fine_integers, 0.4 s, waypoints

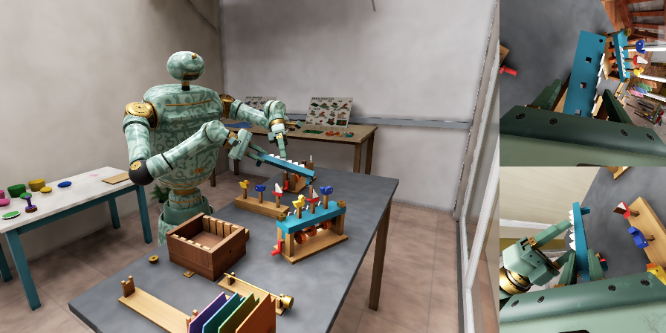R 581 8 207, 59 64 -49, 2 -61 -79, 20. L 639 68 195, 50 -33 -80, 44 -70 56, 78. Base. Camera 1288 -757 503, -68 67 -31, 71 70 -4
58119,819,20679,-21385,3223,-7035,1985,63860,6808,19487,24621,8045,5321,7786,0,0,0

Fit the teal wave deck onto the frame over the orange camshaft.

58101,831,20732,-21341,3206,-7064,8,65166,5952,17482,24508,8132,5368,7786,4,8,-4
